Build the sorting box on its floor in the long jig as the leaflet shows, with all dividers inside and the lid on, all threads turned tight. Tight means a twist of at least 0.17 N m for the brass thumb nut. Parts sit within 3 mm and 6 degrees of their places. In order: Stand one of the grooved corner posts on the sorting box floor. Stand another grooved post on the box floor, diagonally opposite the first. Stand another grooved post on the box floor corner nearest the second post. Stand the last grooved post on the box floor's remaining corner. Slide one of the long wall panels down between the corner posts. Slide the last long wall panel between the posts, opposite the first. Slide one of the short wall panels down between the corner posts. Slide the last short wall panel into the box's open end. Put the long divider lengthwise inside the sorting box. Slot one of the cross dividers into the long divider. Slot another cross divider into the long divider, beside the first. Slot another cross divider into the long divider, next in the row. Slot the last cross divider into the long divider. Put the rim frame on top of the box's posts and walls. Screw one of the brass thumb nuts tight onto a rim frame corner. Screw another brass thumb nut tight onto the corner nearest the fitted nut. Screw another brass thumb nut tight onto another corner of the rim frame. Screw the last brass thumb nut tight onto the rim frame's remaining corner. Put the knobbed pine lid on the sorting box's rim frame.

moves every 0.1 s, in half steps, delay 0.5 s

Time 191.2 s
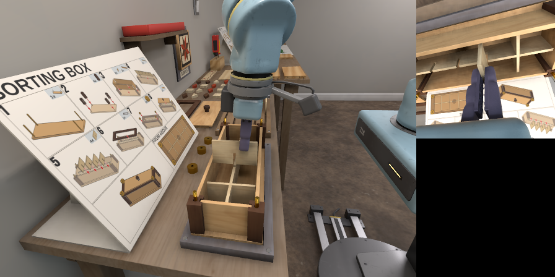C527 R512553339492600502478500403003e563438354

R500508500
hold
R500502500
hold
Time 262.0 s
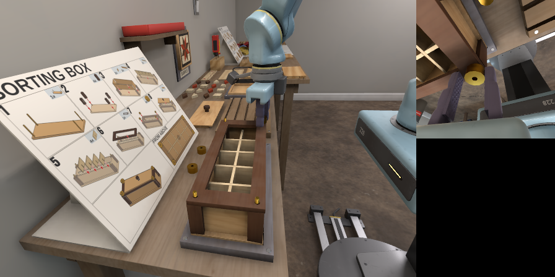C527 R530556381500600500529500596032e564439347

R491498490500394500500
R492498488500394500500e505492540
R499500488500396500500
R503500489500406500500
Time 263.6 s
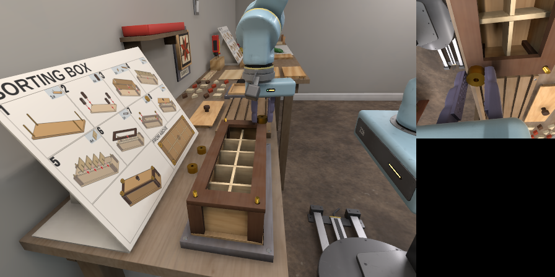C527 R525556379500600500403500523024e566435365

R511502501499590496500
R510502499499572496500
R506502498499540498500
hold
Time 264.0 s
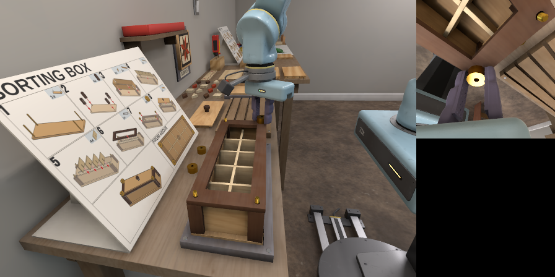C527 R527556381499600500452499588023e565436357

R502502499498502501500
hold
hold
R506502498499530498500
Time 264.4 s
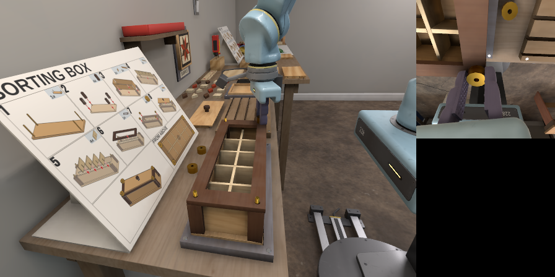C527 R528556381500600500501500600023e564438351

R508502498499554498500
R505502496500538500500
R503502497500512500500
hold
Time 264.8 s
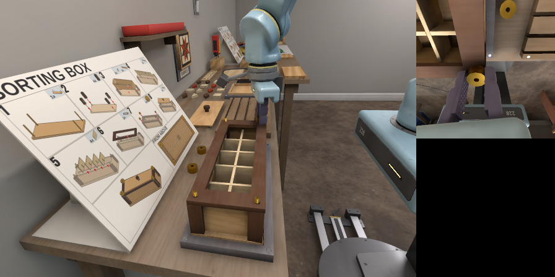C527 R528556381500600500502500600023e564438351

hold
R505502496499530498500
R507502496499554498500
R505502496500538500500
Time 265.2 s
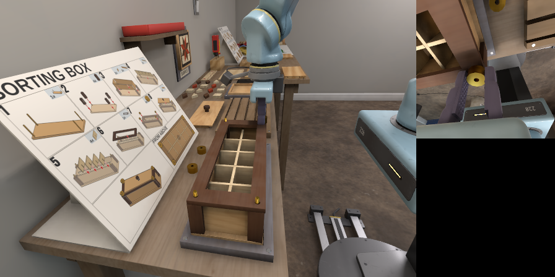C527 R529556381500600500528500596023e564439347

R503502497
hold
hold
R505502495498530499500
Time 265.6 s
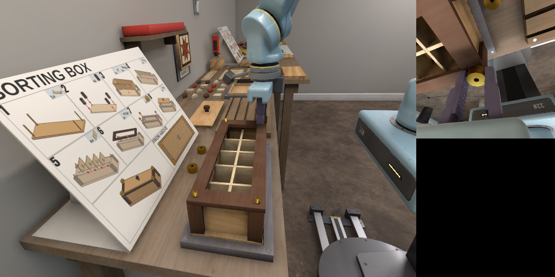C527 R529556381500600500547500588023e563440344

R507502494498554499500e498510480
R505502495499538498500e498506486
hold
R503502497500502500500
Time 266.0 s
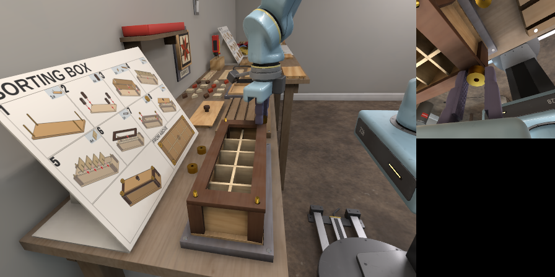C527 R530556381500600501552500585023e563440343

hold
hold
R504502499499500498510
R504502501499492498509
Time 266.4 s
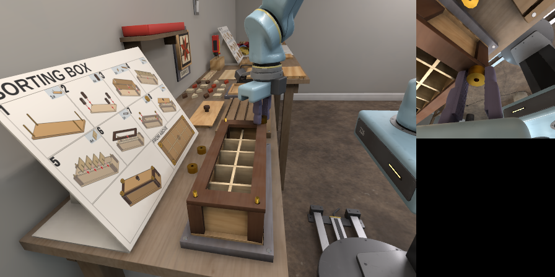C527 R530556381500600500572500569023e563441340

R501502504500456500500
R492500508501416502500
R488498508501398502500
R487498504500396500500
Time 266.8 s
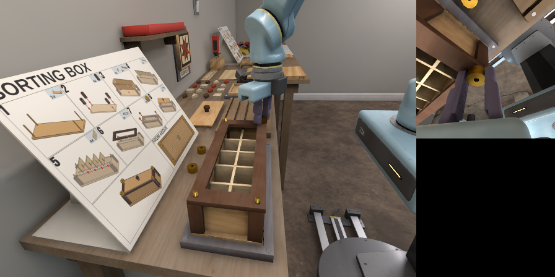C527 R530556381500600500573500569023e563441340

R488500501500396500500
R485500500498396501500
R486498496500398500500
R488498493501396502500
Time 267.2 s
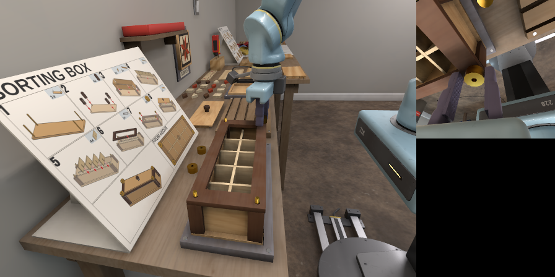C527 R529556382500600500527500596032e564439348

R491498490501398502500
R493500491500398500500
R497500488500398500500e505494540
R503500489500404500500e508492537
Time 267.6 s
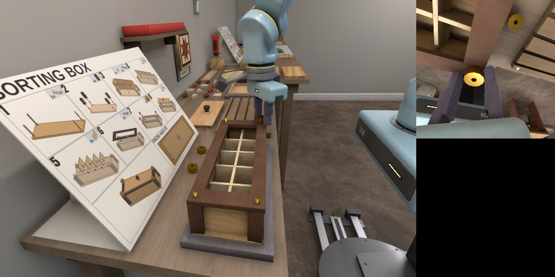C527 R527556381500600500451500587032e564437357

R504498493500440500500e505496519
R501500496
hold
hold
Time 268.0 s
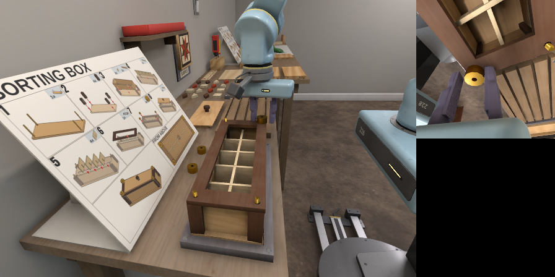C527 R525556379500600500403500526032e565435364

R502502501500512500468
R502502501500528500500
R504502505499562498500
R505502509499594498500
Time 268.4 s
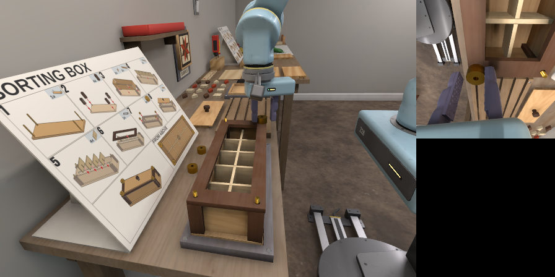C527 R525556378500600500400500499032e566435367

R507502510499608498500
R508502508499610498500
R510502507499610498500
R512502505499610498500
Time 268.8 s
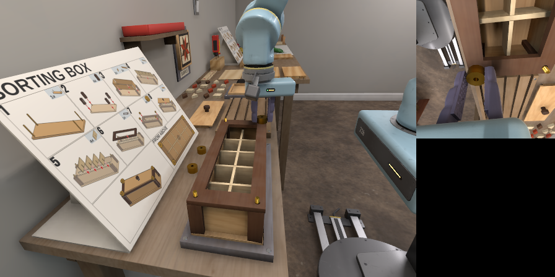C527 R525556379500600500403500523024e566435365

R511502501499596498500
R508502500500572500500
R506502498500540500500
hold
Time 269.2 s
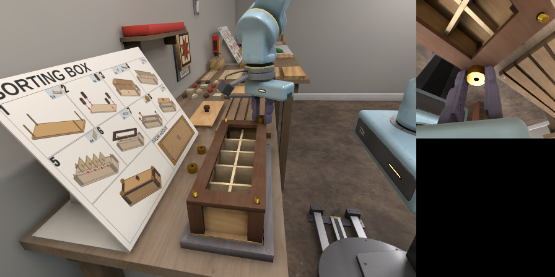C527 R527556381500600500449500586024e565436357

R502502499498506499500
hold
hold
R504502499500534500500
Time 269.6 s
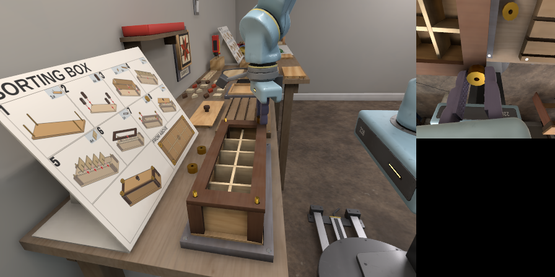C527 R528556381500600501500499600022e564437351

R508502498499558498500
R505502496499544498500
hold
R499502498498506501500
hold
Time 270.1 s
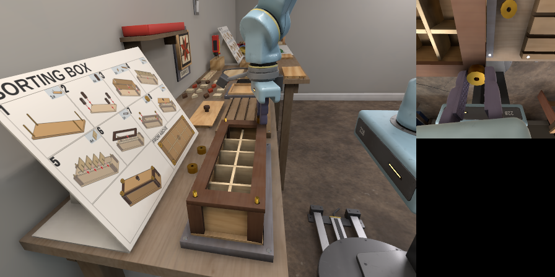C527 R528556381500600500503500600023e564438350

hold
R499502498500502500510
R499502498500502500505
hold
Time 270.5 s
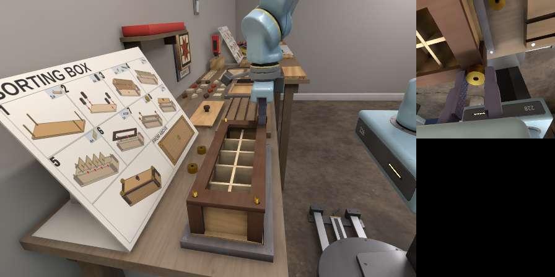C527 R529556381500600500527499596023e564439347

R499502498498502501500
R499498498
R501480502
R500460508500496500500
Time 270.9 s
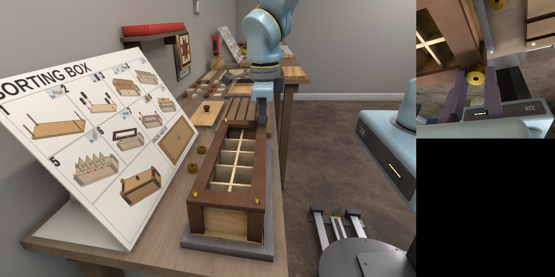C527 R529556381500600501527499596031e564439347

R493452506500470500500
R484458502500442500500
R477474500501422502500
R473490501501410502500
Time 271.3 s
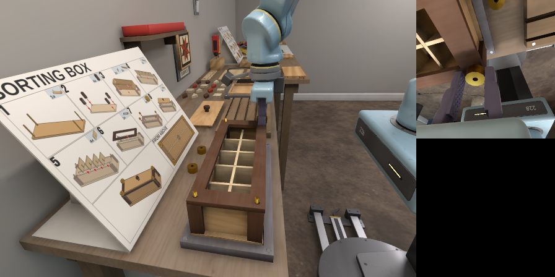C527 R529555381500600500528500596029e565438347

R471500502500408500500
R471500500500408500500
R473500499501408502500
R473500499501406502500
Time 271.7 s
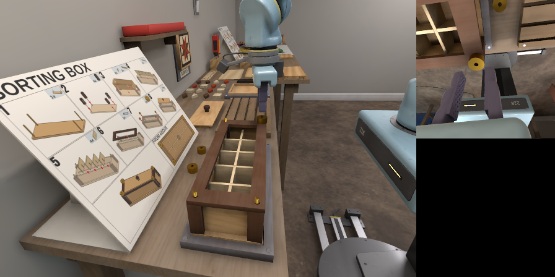C527 R527546382500600500498500600029e571433351

R473500499500408500500
R473500499500410500500
R475500499500408500500
R475498499500408500500
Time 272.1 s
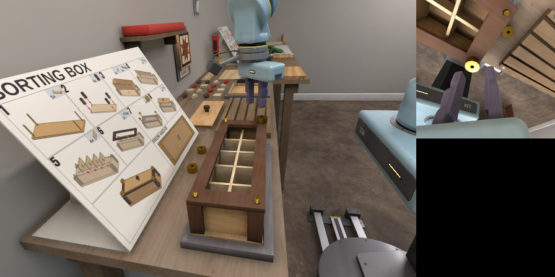C527 R521546382500600500433500574029e569433358

R473500499500408500500
R473500501500408500500
R473500499501408502500
R473500499501408502500
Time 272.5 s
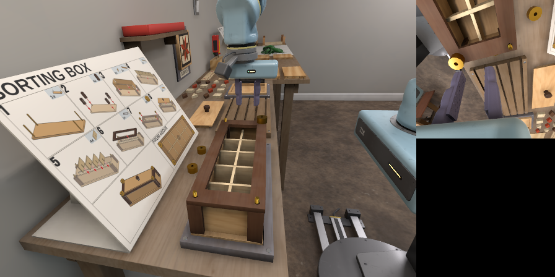C527 R515546382500600500401500513029e567434365

R473500499500408500500
R473500499500408500500e490512540
R473498499500408500500e490512540
R473498501500408500500e489514534
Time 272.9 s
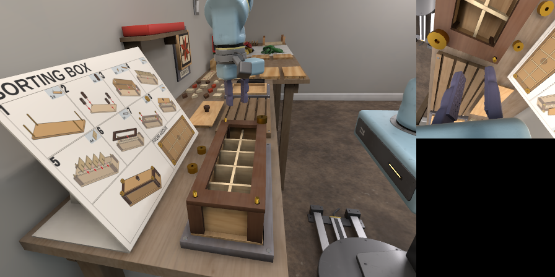C527 R509546382501600500417501444029e564436371

R473500499499408502500e488514530
R473500499499408502500
R473500501500408500500
R475508501500410500500
